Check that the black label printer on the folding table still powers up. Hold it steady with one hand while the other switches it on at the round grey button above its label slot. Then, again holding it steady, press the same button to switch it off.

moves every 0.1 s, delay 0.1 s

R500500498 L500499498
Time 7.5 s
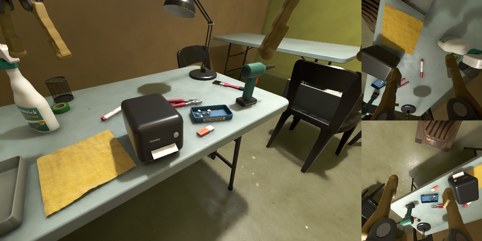C535 R540513301500600500402500522100e555406243 L425521337500600500402500522100e426413277

Re512512515
Re526515517
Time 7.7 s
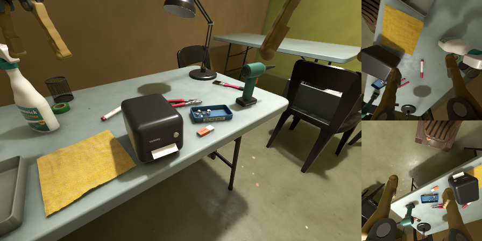C535 R540513301500600500402500522100e556406244 L425521337500600500402500522100e426413277

Re538520519
R500499498e544524520
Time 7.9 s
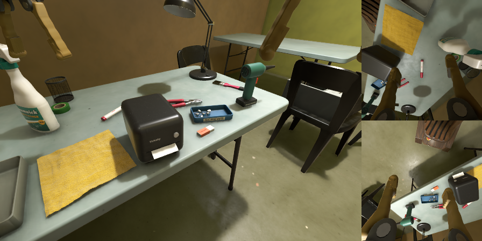C535 R540513301500600500402500522100e561408245 L426521337500600500402500522100e426413277

Re546528520
Re546532521
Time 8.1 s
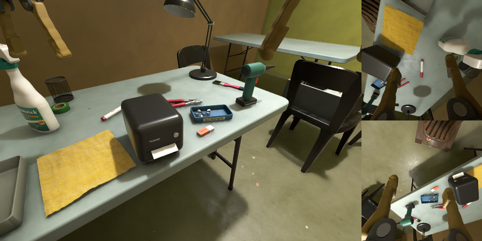C535 R540513301500600500402500522100e565409245 L426521337500600500402500522100e426413277

Re545536521
R500499499500500500460e543540521 L500499498500500500460
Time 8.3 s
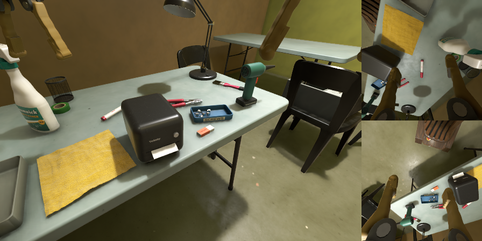C535 R540513301500600500402500522100e572412247 L426521337500600500402500522100e426413277

R493501500503497500460e529535520 L507501497500500500460
R484504501505494501460 L518502496500500500460
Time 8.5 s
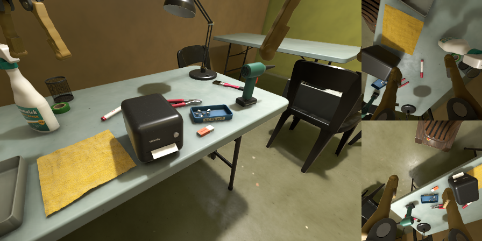C535 R540513301500600500402500521095e580417248 L426521337500600500402500522090e426413277

R472508502509489501460 L533505496500500500469
R462511503512485502460 L545506495
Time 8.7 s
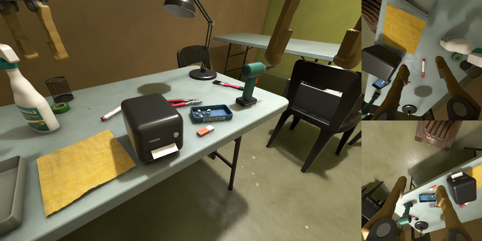C535 R536514302499600504401499516048e582420251 L431521337500600500402500521050e429413278

R456515503514482502460 L552508494
R454516504515481502467e470508520 L555509494
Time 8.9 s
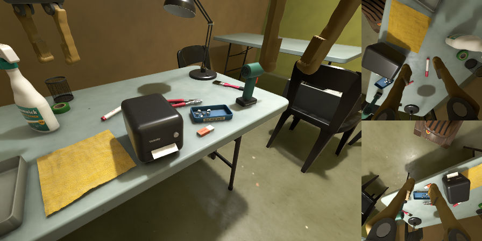C535 R531516303498599510400498509023e580420251 L437522336500600500402500522050e432413278

R454518504515481502500e468510520 L555511494501500500500
R455520504515481503500e466511520 L555512494
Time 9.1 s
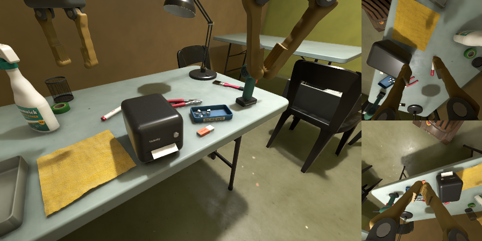C535 R521520304495598520400496494000e572419254 L449525335500600500402500521050e441414279

R457523504515481503500e462511519 L555513494
R459526504515481503500e458513518 L554515494
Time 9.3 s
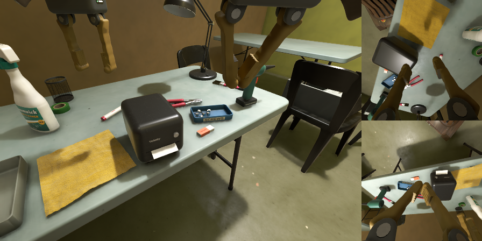C535 R515523305492596526401496486000e568419255 L456527335500600500402500521050e445415279

R463531504515481502500e465521521 L552518494
R468535504515481502500e477532526 L550523494
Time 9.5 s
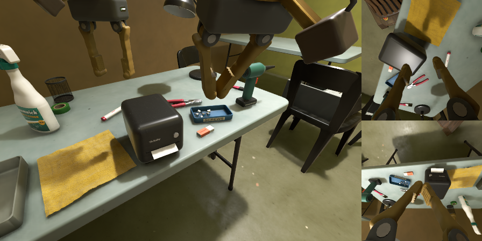C535 R509528306488594533403496474000e560419257 L465529334500600500402500521050e451417279

R476534503513483502500e495540529 L541525495
R484530503511487503500e508542528 L528525496
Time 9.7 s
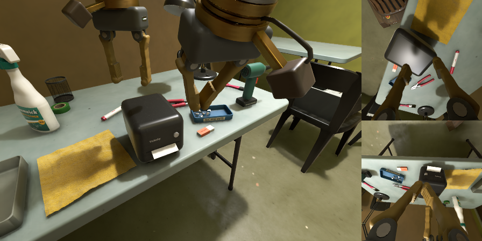C535 R502535307482590540408499461000e554425263 L475534333500600500402500521050e460421281

R491520502508492502500e511533520 L514519497
L505510498
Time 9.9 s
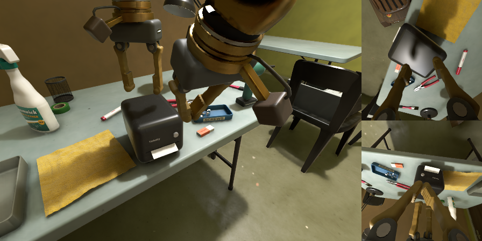C535 R500539308478587544410499455000e556431266 L478539332500600500402500521050e462424282

hold
hold
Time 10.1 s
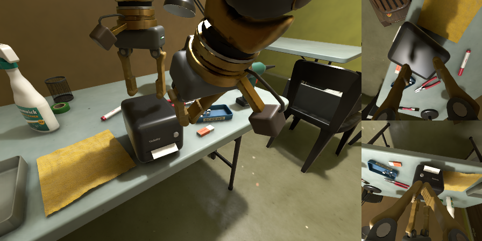C535 R500540308477586545411500455000e557433267 L479539333500600500402500521050e463425282

R501500498500500500500
hold
hold
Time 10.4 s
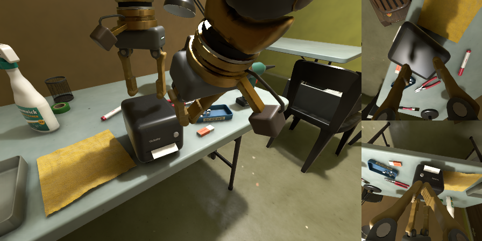C535 R500540308477586545411500455000e558433267 L479539333500600500402500521050e463425282

hold
R501501496 L499498497
hold
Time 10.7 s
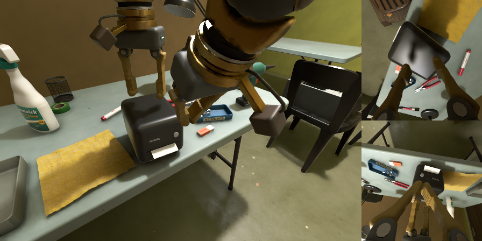C535 R500540308477586545411500454000e558433267 L479539333500600500402500522050e462425282

hold
hold
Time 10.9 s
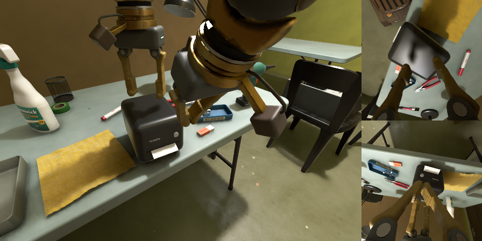C535 R500540308477586545411500454000e558433267 L479539332500600500402500521050e462425282

R500502497 L500500499
R500513497 L500508499
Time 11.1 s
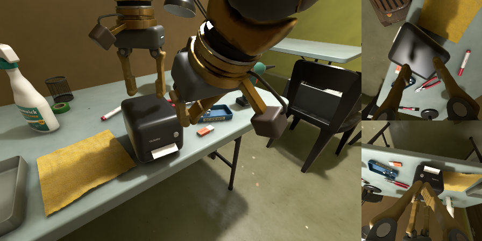C535 R500540308477586545411500454000e558433267 L479539332500600500402500521050e462425282

R500527497 L499516500
R499540499 L499522500
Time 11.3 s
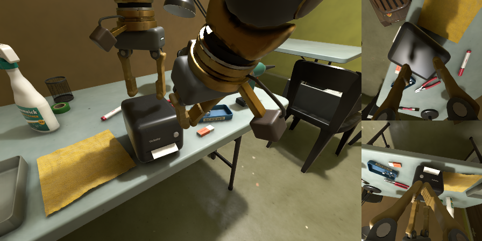C534 R500543308477586545411500455000e558436269 L479541332500600500402500521050e463426283

R497545503 L499521500
R494538507 L499514498
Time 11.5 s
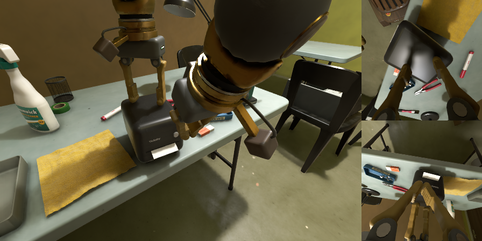C535 R500549308477587545411500455000e559440270 L479545333500600500402500521050e463428284

R492528512 L500509498500500500500
R491516517499499500500
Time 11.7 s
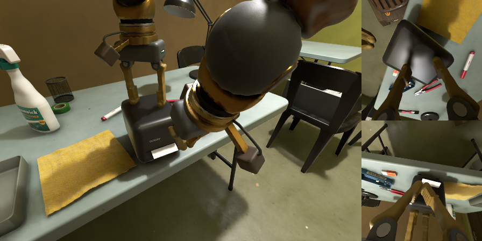C534 R499556310477586545411500455000e558448274 L479545333500600501402500521050e463429285

R491507517
R493501512
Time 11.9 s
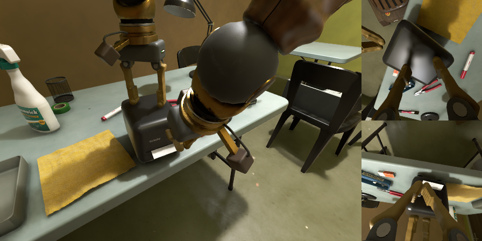C534 R497559314477587544411500454000e555451275 L479545333500600500402500521050e463429285

R497500506500500500500e488500500
R499500501e492500500
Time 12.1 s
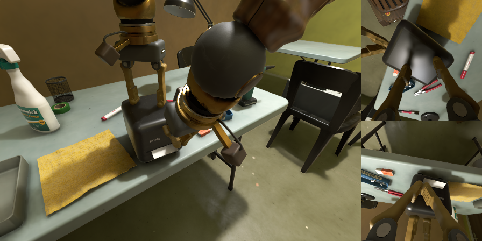C534 R496558315477587544411499454000e554451275 L479545333500600501402500521050e463429286

Re493503501
hold
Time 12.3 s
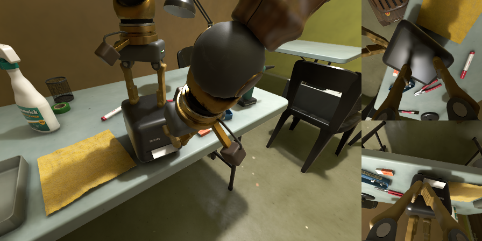C534 R496558315477587544411500454000e553450275 L479545333500600501402500521050e463429286

hold
R498500503 L500511498
R498500505 L500513498
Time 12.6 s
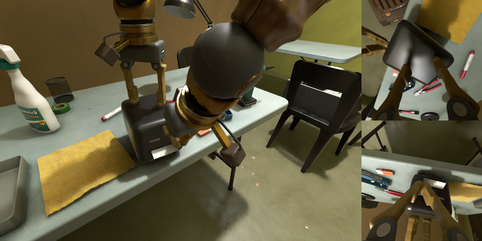C534 R496559315477587544411500454000e553451275 L479545333500600501402500521050e463429286

L500514498
R498500505
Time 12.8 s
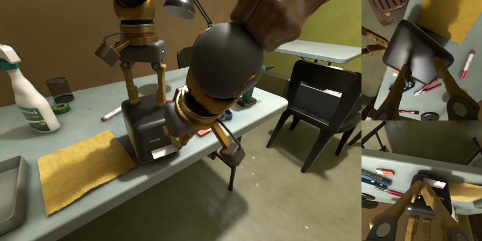C534 R496559315477587544411500454000e552451275 L478545334500600501402500521050e463429286

hold
hold
